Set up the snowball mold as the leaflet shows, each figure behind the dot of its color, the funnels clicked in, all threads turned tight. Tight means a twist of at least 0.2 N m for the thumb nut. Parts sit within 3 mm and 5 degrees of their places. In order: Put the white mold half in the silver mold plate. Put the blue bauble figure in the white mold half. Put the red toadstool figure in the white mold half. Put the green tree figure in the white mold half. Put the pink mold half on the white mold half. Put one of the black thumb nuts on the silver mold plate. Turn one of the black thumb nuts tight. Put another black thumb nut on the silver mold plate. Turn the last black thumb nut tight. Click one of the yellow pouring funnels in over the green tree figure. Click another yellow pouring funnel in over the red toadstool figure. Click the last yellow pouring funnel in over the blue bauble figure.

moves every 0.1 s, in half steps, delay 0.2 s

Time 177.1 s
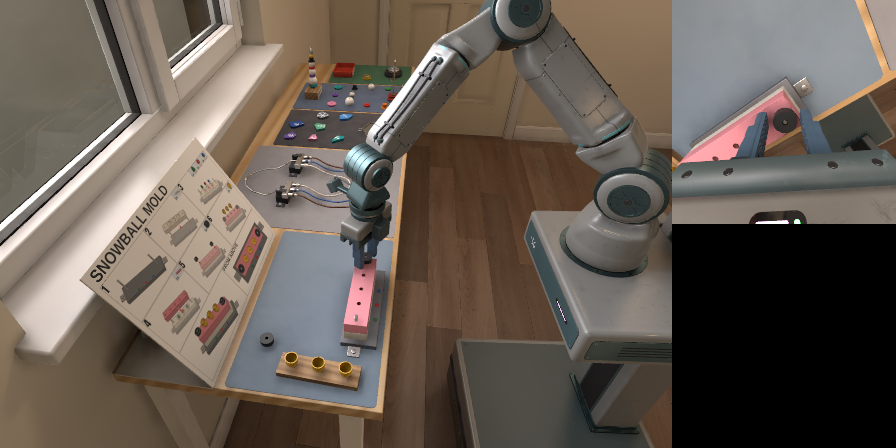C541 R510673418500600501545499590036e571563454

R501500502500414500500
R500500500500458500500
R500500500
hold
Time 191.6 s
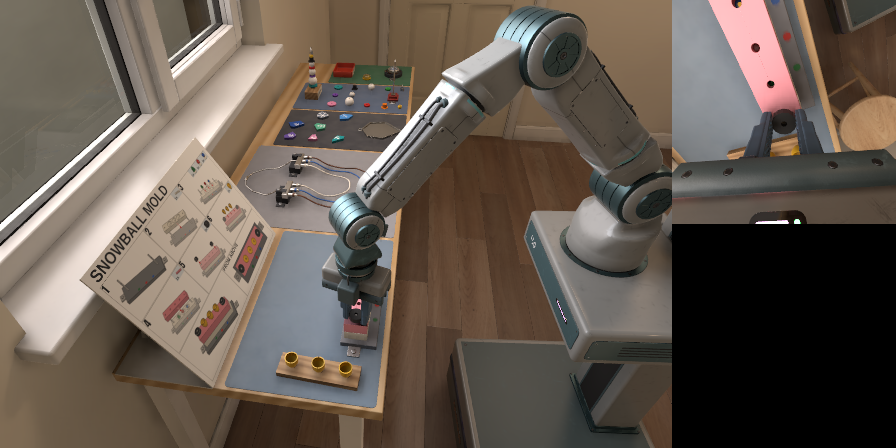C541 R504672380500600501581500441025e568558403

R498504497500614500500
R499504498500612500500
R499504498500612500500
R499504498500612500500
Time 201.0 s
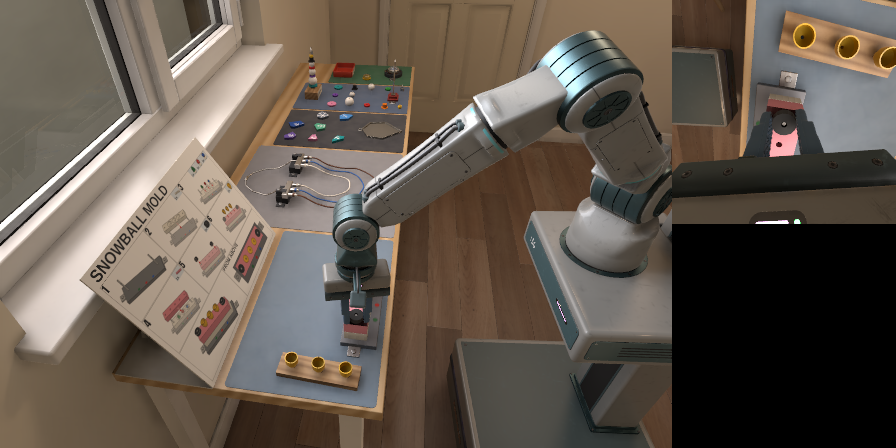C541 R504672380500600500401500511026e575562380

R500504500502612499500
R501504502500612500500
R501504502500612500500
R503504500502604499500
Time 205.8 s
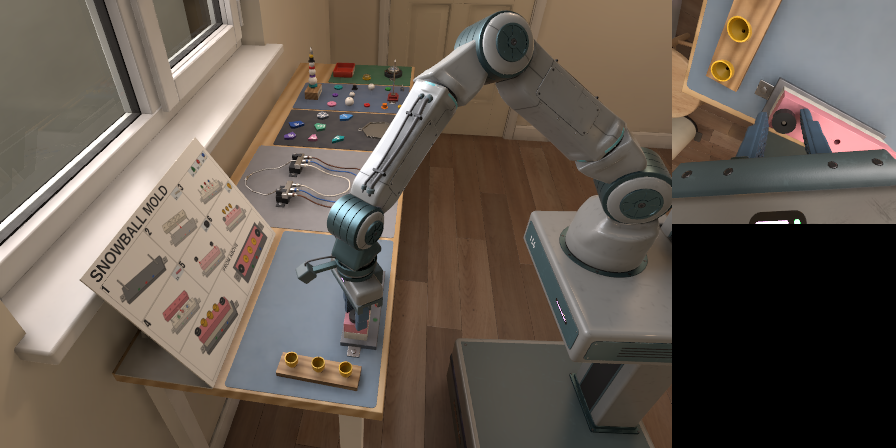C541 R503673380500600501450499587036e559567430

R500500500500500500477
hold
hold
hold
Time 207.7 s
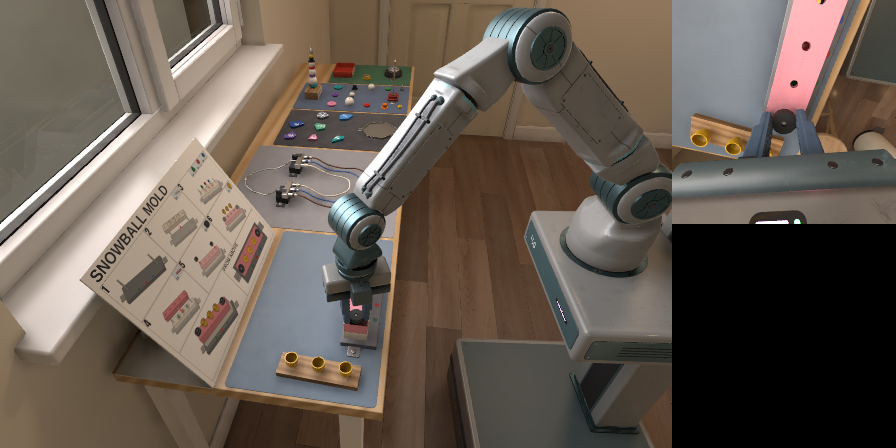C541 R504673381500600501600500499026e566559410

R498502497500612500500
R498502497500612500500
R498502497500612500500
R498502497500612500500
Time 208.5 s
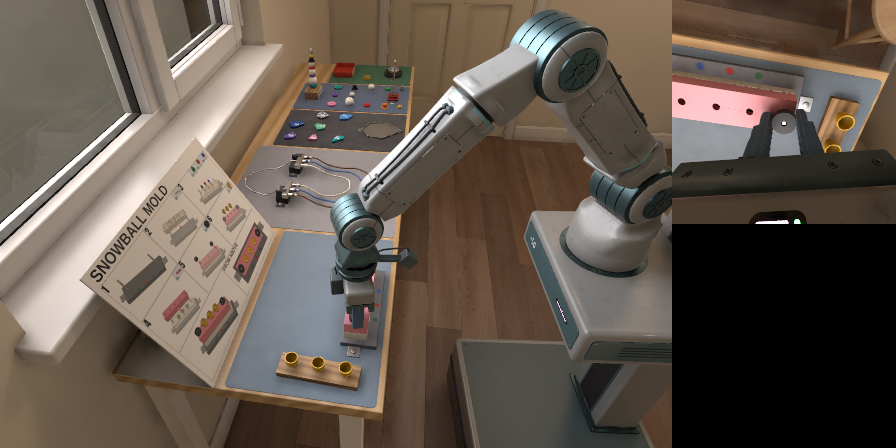C541 R504672380501600501488501401026e570559395

R497502500501612502500
R497502500500612500500e511510454
R497504500500612500500
R497504500502612499500
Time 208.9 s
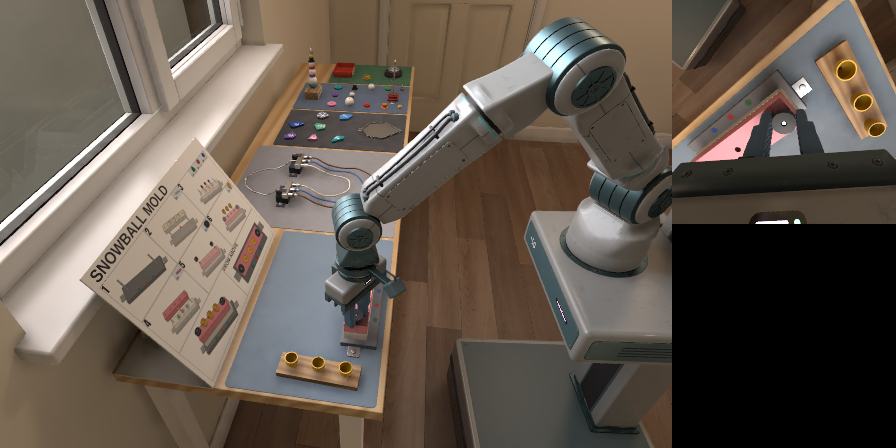C541 R504672380500600500418500442026e573560386

R499504498502610499500
R499504498503612500500
R500504500503612500500
R500504500500612500500
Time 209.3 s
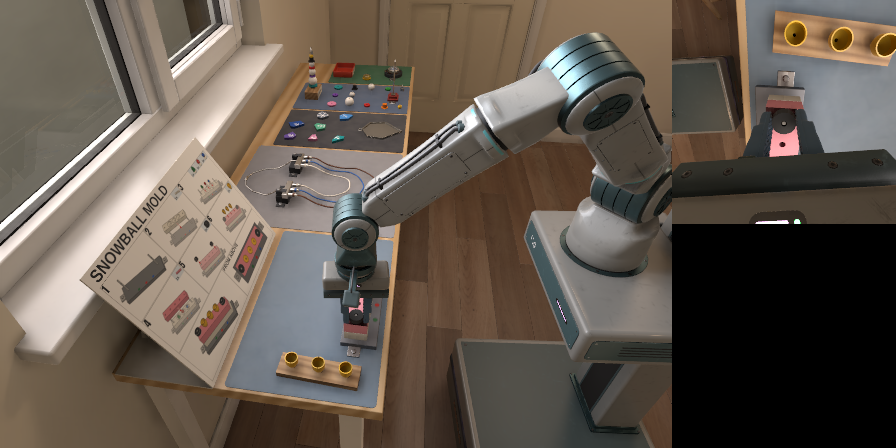C541 R503672380500600500405500532026e575563378

R500504500500612500500
R500504500500612500500
R500504500502604499500
R500504500502566499500
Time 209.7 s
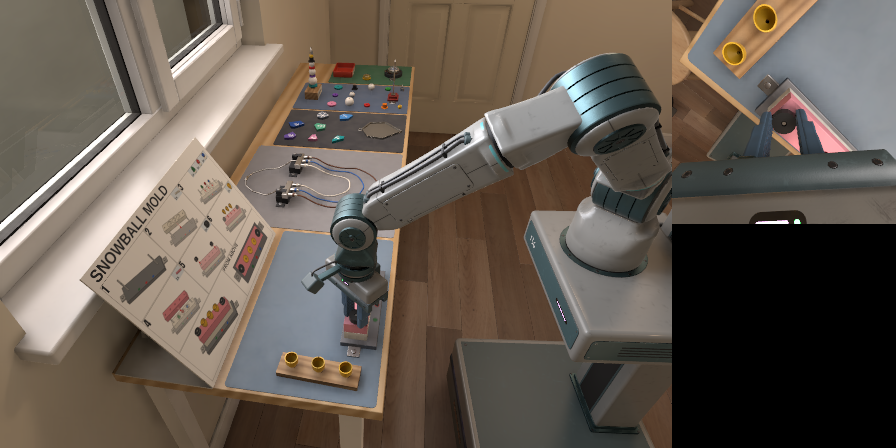C541 R503672380500600500451500587026e577566370

hold
hold
hold
R500504500500500500510
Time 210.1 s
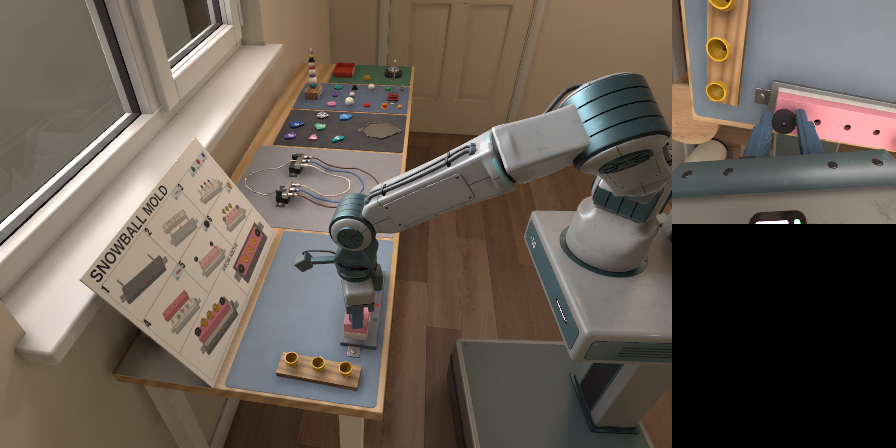C541 R503672380500600500489500599026e578568367

hold
hold
hold
R500500500500474500500
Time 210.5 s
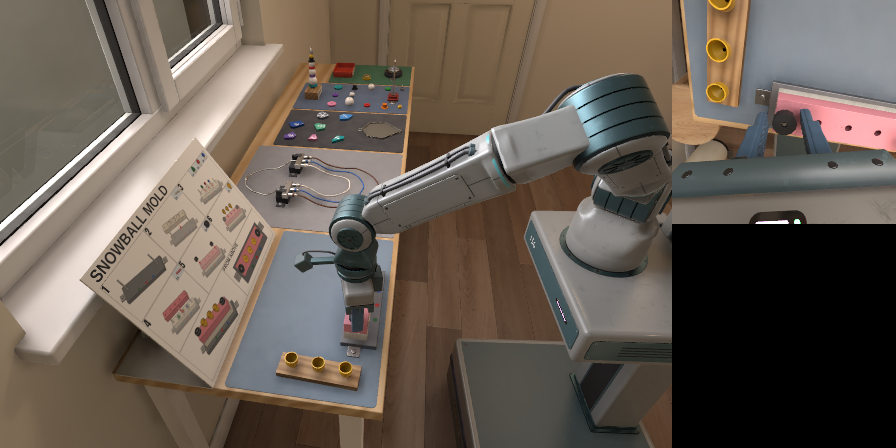C541 R503673380500600500489500599036e578568367

R500500500500430500500
R501500502500398500500
R501498502500388500500
R502498499500388500500
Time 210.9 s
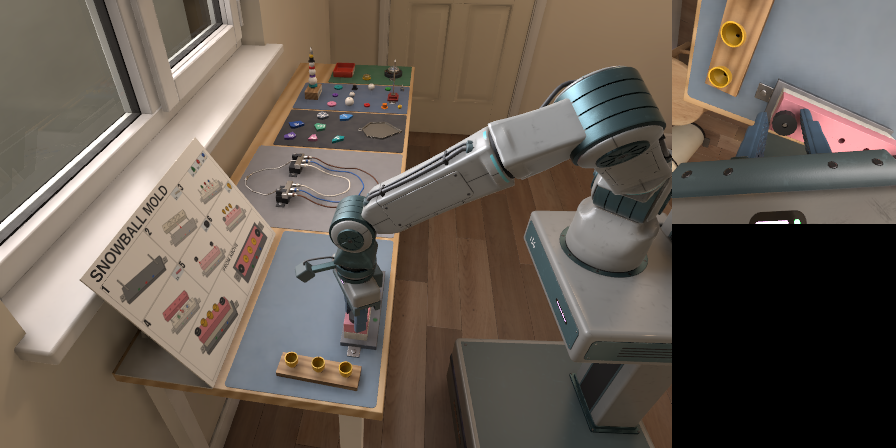C541 R503673380500600501447499585036e577566371

R499498498500388500500
R500500500500388500500
R500500500498388501500
R501500502499388498500
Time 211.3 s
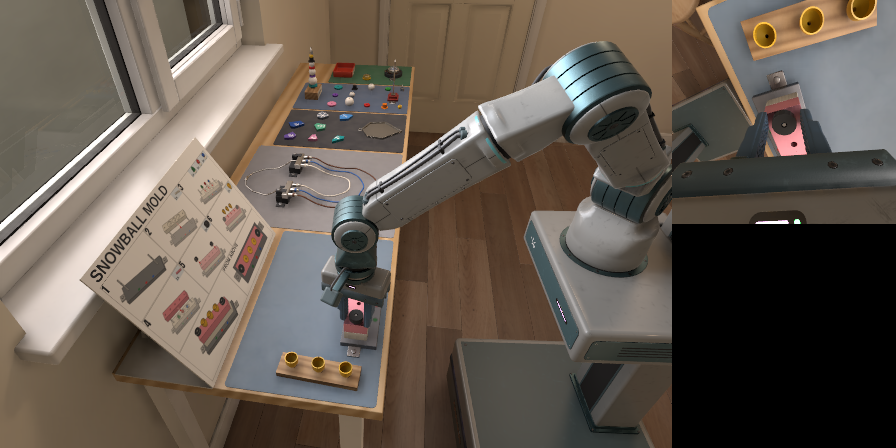C541 R503673380500600501400500507036e575562379

R500498500499388498500
R500498500500388500500
R500498500500388500500
R500500500500390500500
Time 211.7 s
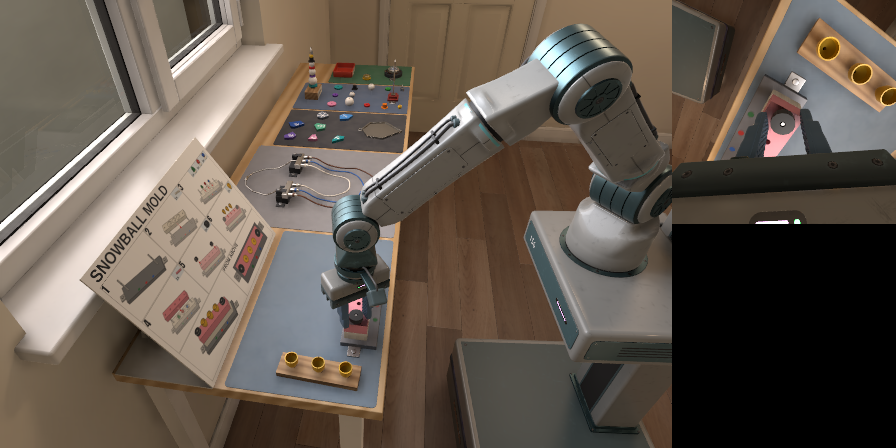C541 R503673380500600501428501430036e572560388

R498500501500390500500
R500500500500388500500
R500498500499388498500
R500500500499388498500
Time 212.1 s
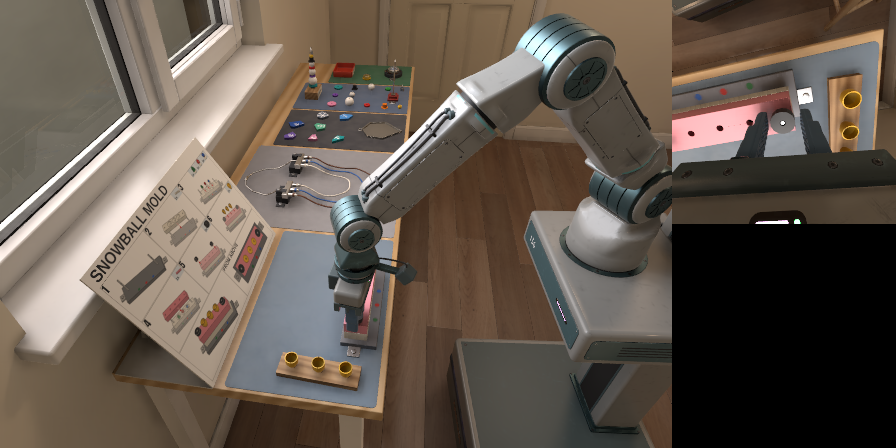C541 R503673380500600501493501400036e570559395

R501500502500388500500
R501500502500388500500
R500498500500388500500
R500500500500388500500
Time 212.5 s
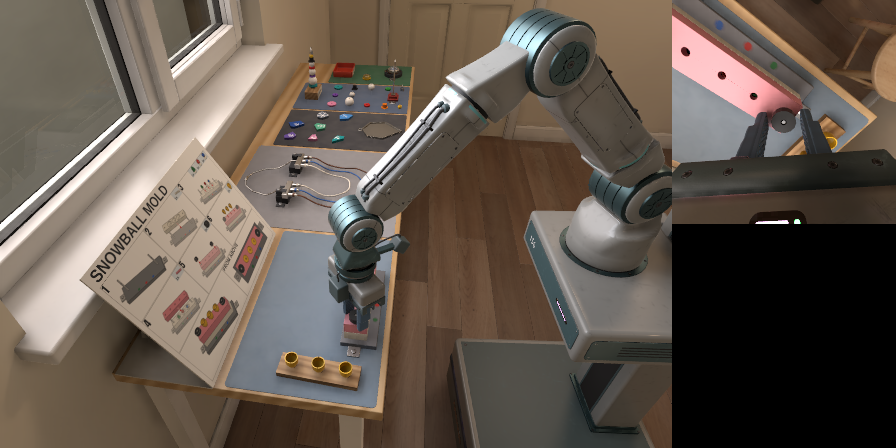C541 R503673380500600501577501436036e568559403

R500500500500388500500e492504529
R500500500500390500500
R500498500500390500500
R501498502499388498500
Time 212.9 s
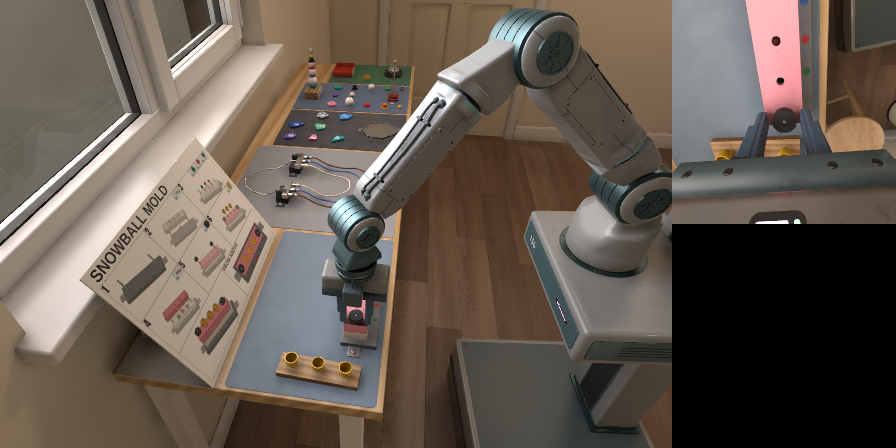C541 R503673380500600501600500503036e565560410

R500500500499388498500
R498500501498388501500
R500500500498388501500
R501500502500388500500
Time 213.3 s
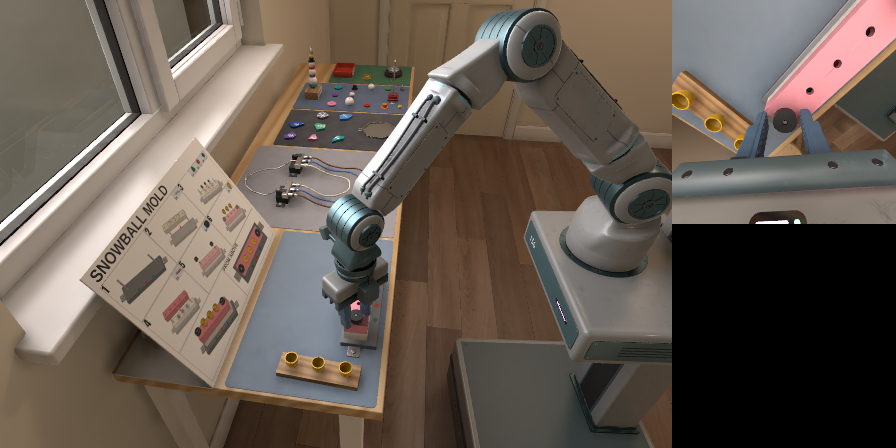C541 R503673380500600501564499577036e563562418

R500500500500388500500
R500500500500388500500
R500500500500388500500
R500500500500414500500
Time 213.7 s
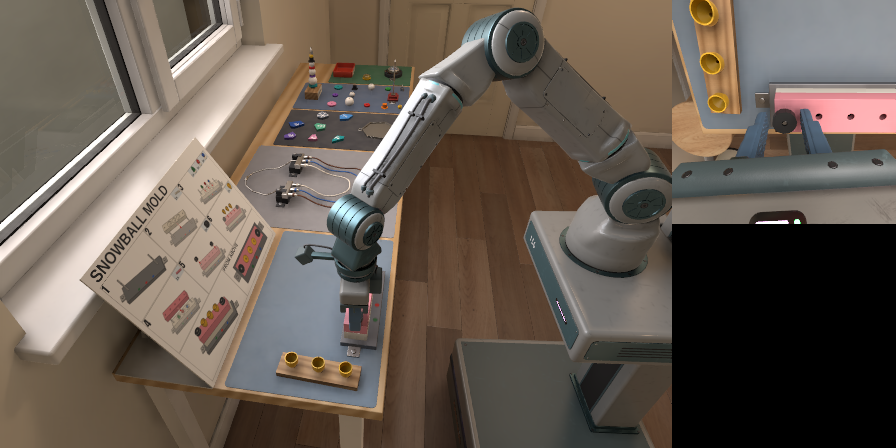C541 R503673380500600501476499597036e560565426

R500500500500458500500
hold
hold
R500500500500502500477
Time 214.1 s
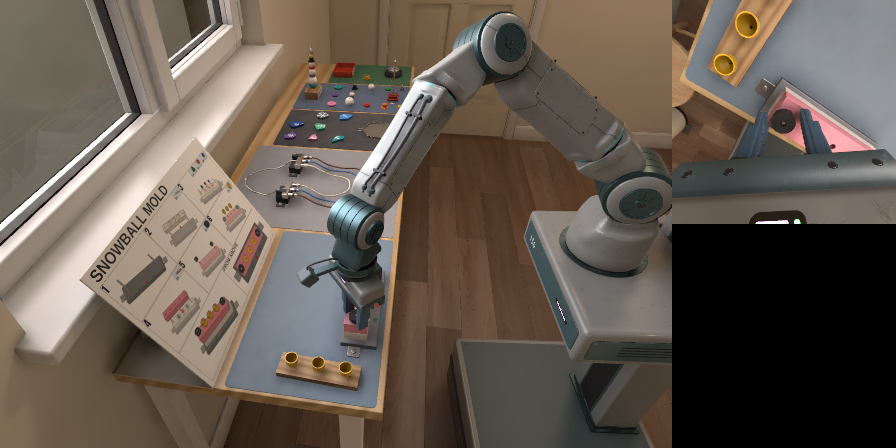C541 R503673380500600501448499586036e559568430

hold
hold
hold
hold
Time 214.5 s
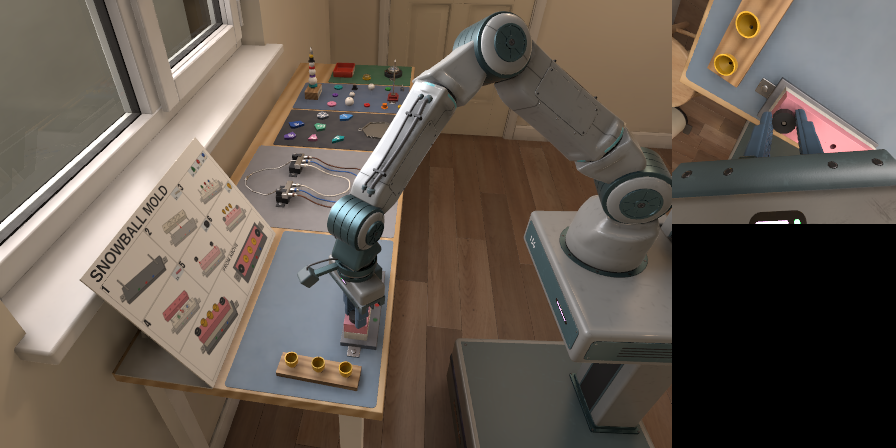C541 R503673380500600501449499586025e559567430

hold
R500500500500546500500
R500500500500592500500
R500500500500610500500
R500500500500612500500
R500500500500612500500
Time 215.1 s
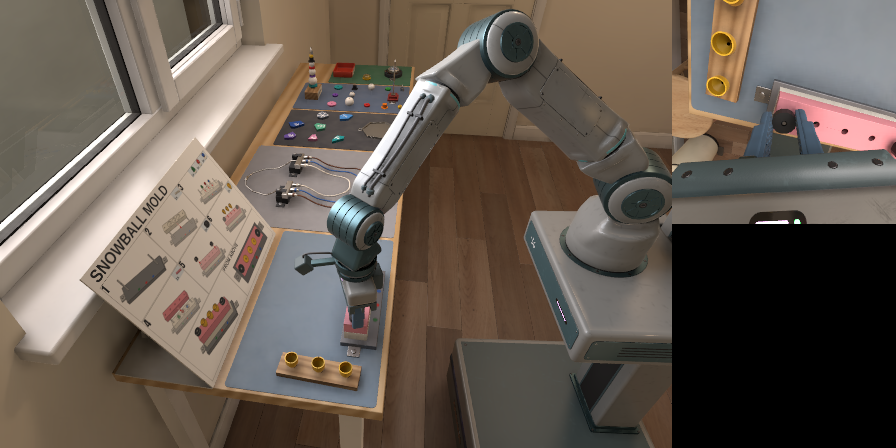C541 R503673380500600501501499600025e560565425

R502500499500612500500
R500500497500612500500
R500500497500612500500
R500500497500612500500
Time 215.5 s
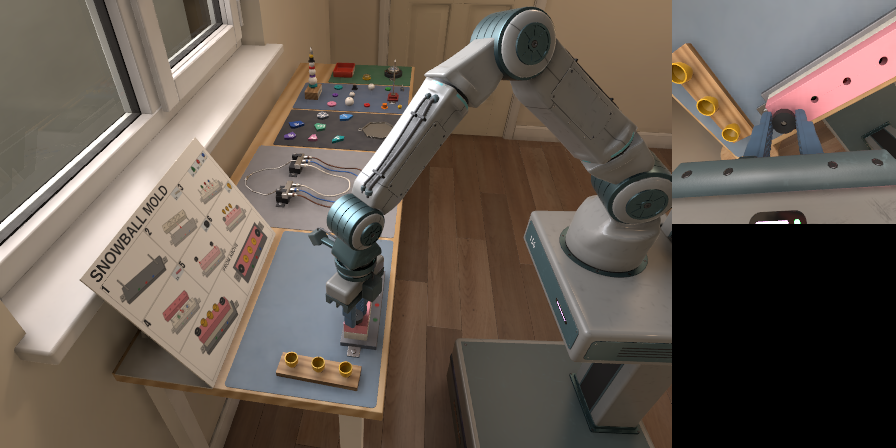C541 R503673380500600501575499566025e563561417

R499500498500612500500
R499500498500612500500
R499502498500612500500
R498502497500612500500
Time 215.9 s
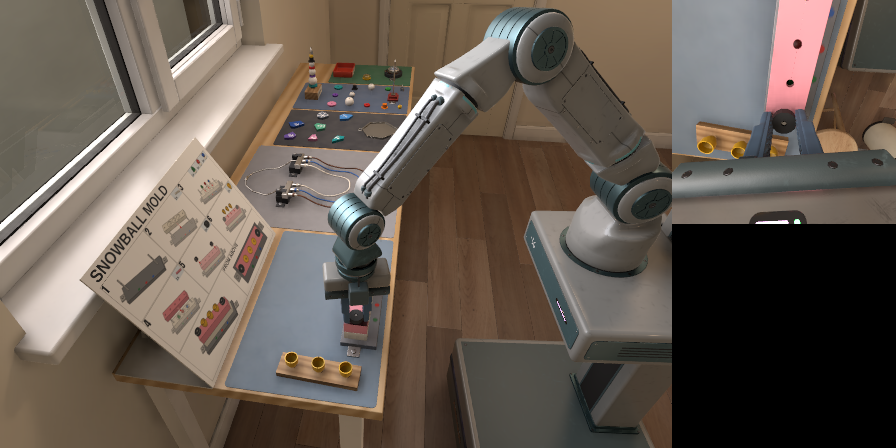C541 R504673381500600501599500489025e566559410

R498502497502612499500
R498502497502612499500
R498502497500612500500
R498502497500612500500
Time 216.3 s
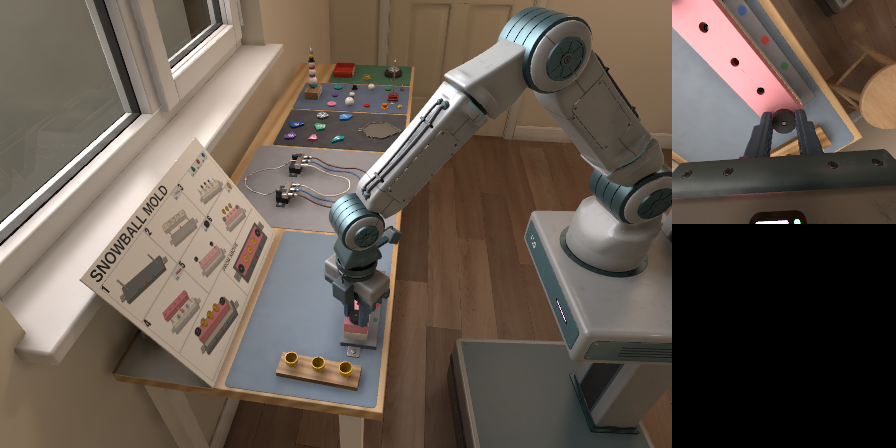C541 R504673380501600501558501418025e568559402

R498502497500612500500
R496502498501612502500
R496502498501612502500
R497502500501612502500e512506456
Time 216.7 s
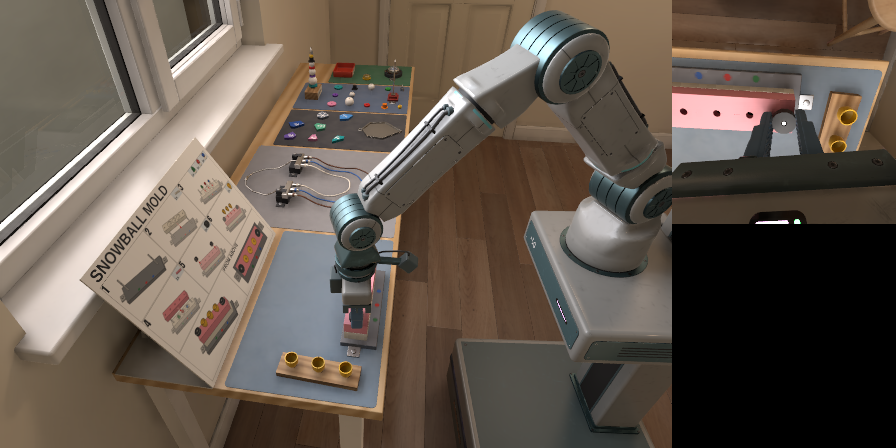C541 R504672380501600501478501402025e570559394

R497502500501612502500
R497502500501612502500
R497502500500612500500
R497502500502610499500
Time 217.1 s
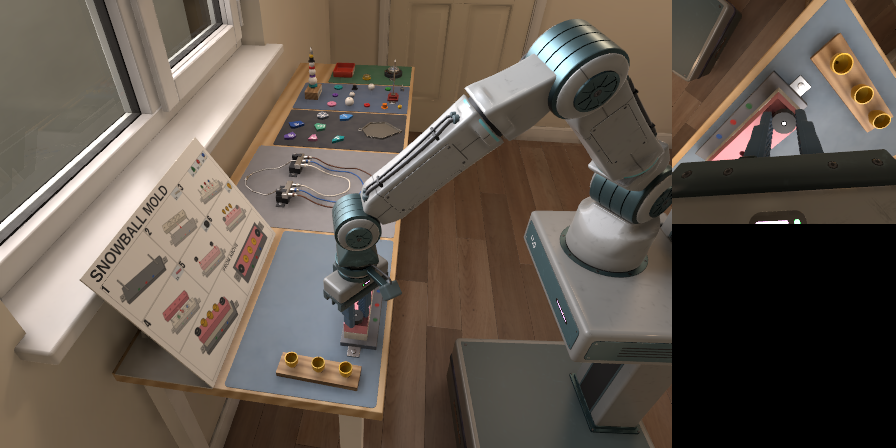C541 R504672380500600500413500451025e573560386

R498504501502612499500
R500504500503614500500
R500504500501614502500
R500504500500614500500
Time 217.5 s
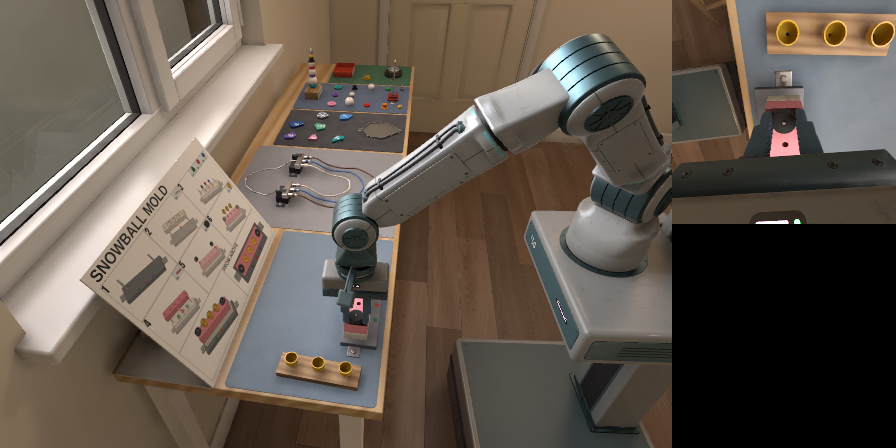C541 R503672380500600501409500541025e575562378

R501504502500614500500
R501504502502614499500
R501504502502606499500
R500504500500568500500
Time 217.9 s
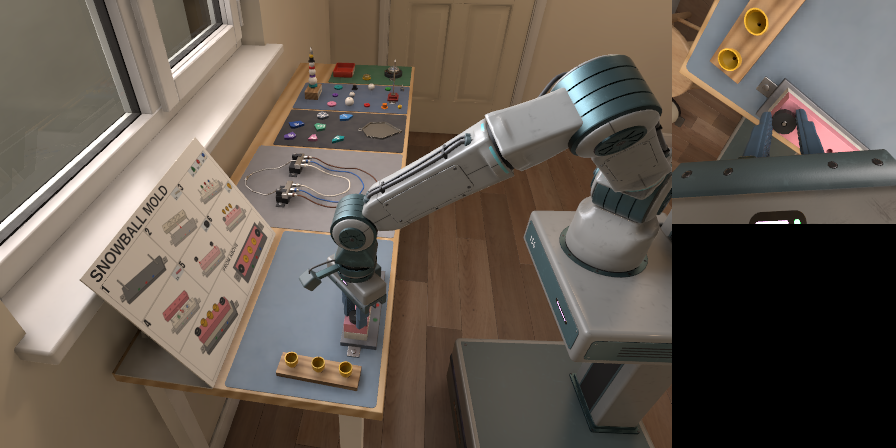C541 R503672380500600501469499595026e577566371

R502502499
hold
hold
R503502500500532497500
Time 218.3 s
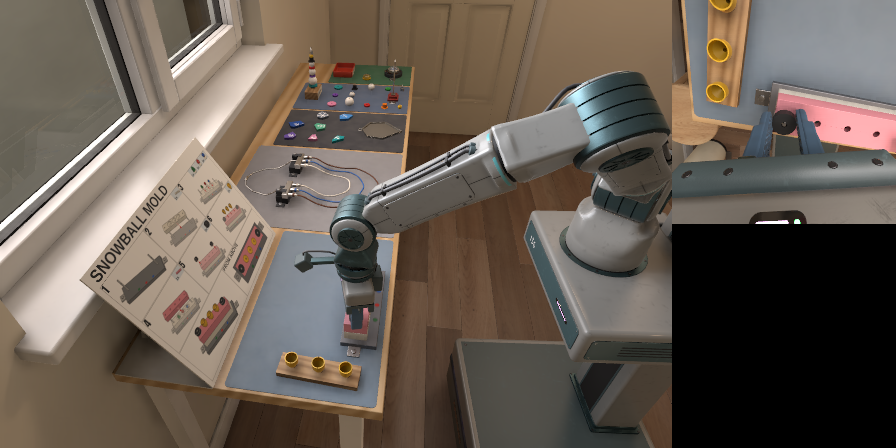C541 R503672380499600501488499599026e578568368

R503502500500556497500e505520474
R502502499500542500500
hold
hold
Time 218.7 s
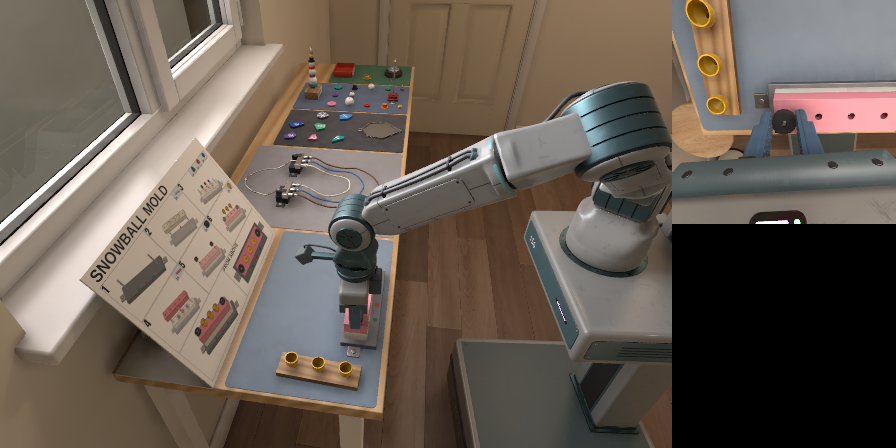C541 R503672380500600501515499599025e579570364

R502502499499502498511
hold
hold
hold
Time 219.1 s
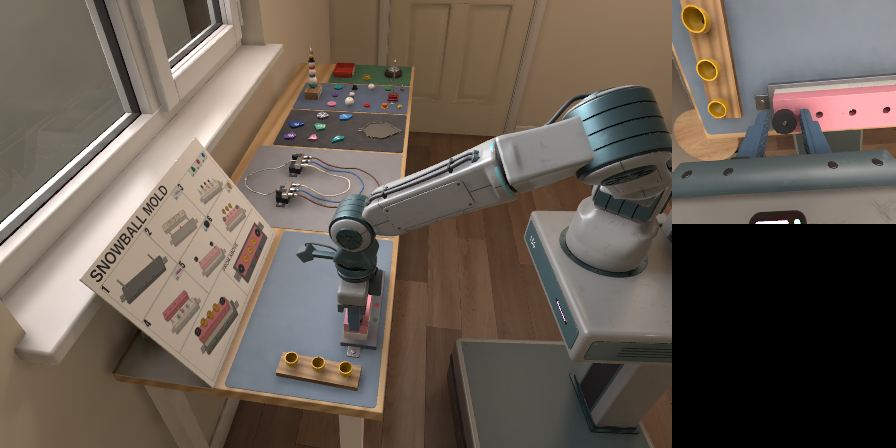C541 R503673380500600500516500599036e578570364

R500498500
R500484500
R500468500501498502500e516494491
R497468490500484507500e525500476
R493478478501472514500e529496478
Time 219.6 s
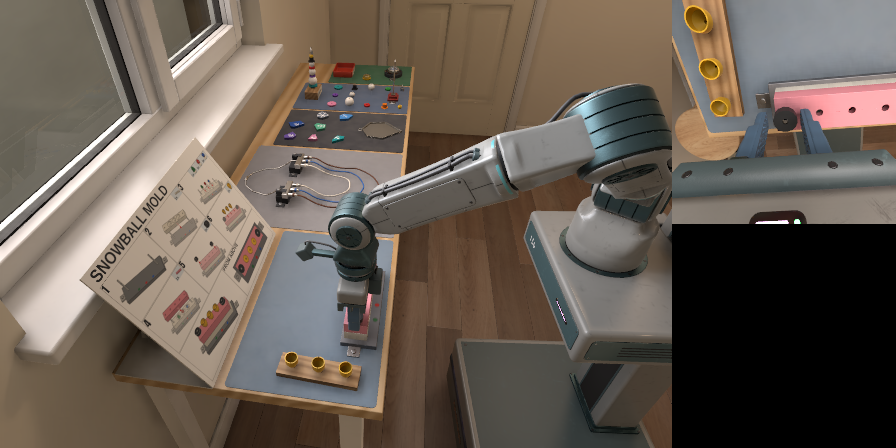C541 R503669380500600501515499599036e580569364

R490488470500466517500e527488489
R491492469499464516500
R491496464499464516500
R491498462498466517500
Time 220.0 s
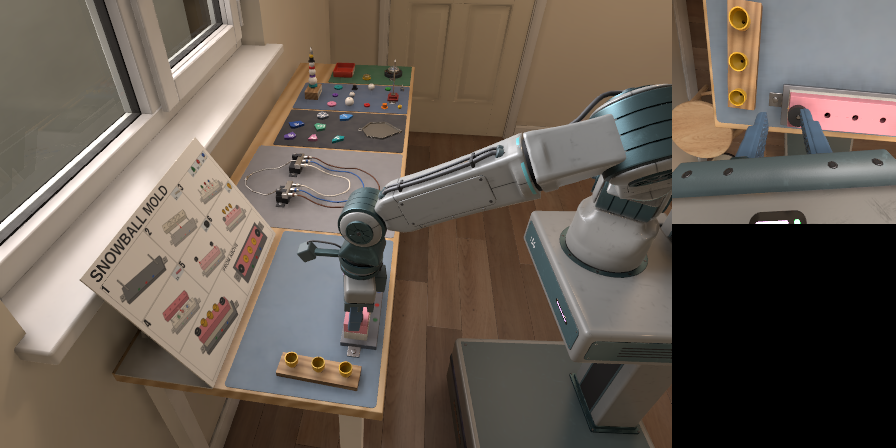C541 R501666373488599499488500599036e585567361

R492500463495466516500
R491502464495466516500
R492508466495464516500
R493514465492464516500e489478536
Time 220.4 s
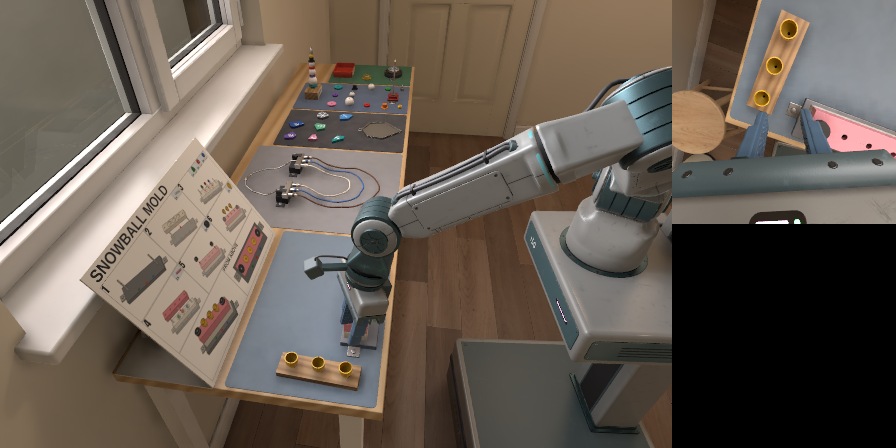C541 R499666366478597493466499594036e588564363

R494520472491466514500e478480544
R495524476491466514500
R497528482490464513500
R499528488490466513500
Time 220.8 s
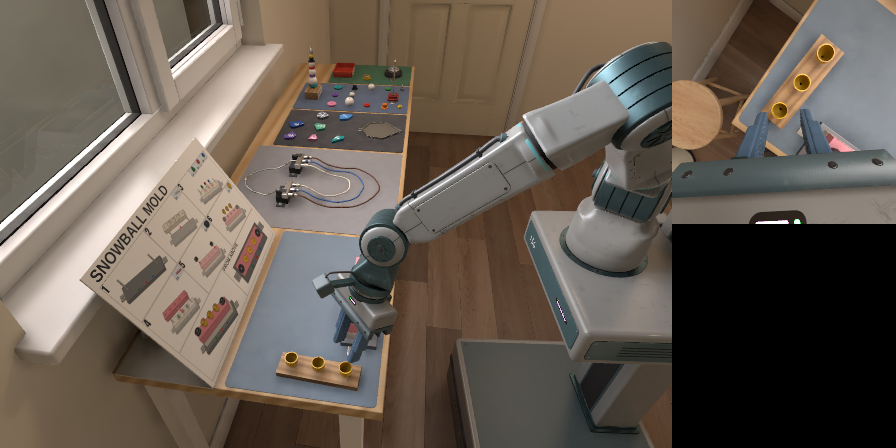C541 R498671360471594481443499582036e584560371

R500526497493480508500
R502522499
R502514499
hold
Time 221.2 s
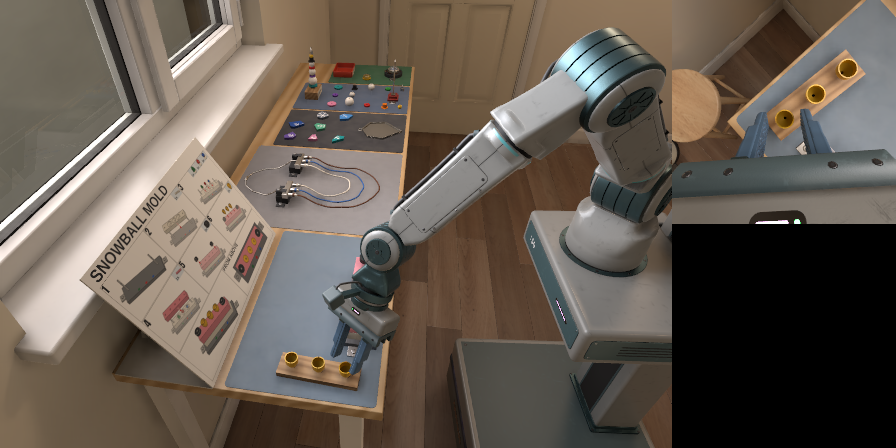C541 R498676358470591472430499572036e578560379

hold
R500500500
R500502500
R498510501
R498518501
